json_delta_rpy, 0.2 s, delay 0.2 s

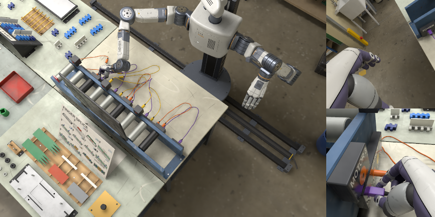R 635 -498 56, 59 -16 -79, -29 -96 -2, 1, tips 11 36 122, 16 60 126, 7 45 62, -10 43 56, -22 42 51. L 447 399 418, 0 0 -100, -100 0 0, 96, tips 15 12 123, 21 -106 124, 4 -106 125, -13 -107 122, -28 -104 102. Base. Camera 1215 407 1880, -31 -22 -93, -52 85 -3

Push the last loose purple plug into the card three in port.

{"right": {"position": {"x": -1.8, "y": 0.1, "z": 3.1}, "grip": 0.11, "thumb": {"thumb_x": 0.4, "thumb_y": -6.5, "thumb_z": 0.8}, "index": {"index_x": -0.3, "index_y": 7.4, "index_z": 0.0}, "middle": {"middle_x": 0.0, "middle_y": 0.0, "middle_z": 1.0}, "ring": {"ring_x": 0.0, "ring_y": -0.6, "ring_z": 1.2}}}
